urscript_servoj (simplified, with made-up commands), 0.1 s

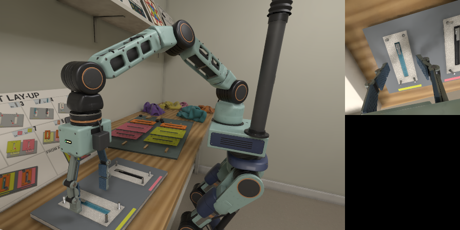R joints -47 55 25 67 -23 63 77, 338 550 56, 0 1 -100, -6 -100 -1, 75. Torso joints 335. Base. Camera 47 845 359, 29 -93 -24, -95 -31 6
servoj([-0.8249, 0.9676, 0.4389, 1.1608, -0.3977, 1.0909, 1.3355])
rq_move(116)
set_torso([0.335])
set_base([0.000, 0.000, 0.0000])

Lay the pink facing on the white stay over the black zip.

servoj([-0.7679, 0.8841, 0.4502, 1.2357, -0.3798, 1.1010, 1.2945])
rq_move(77)
set_base([0.000, 0.000, -0.0001])
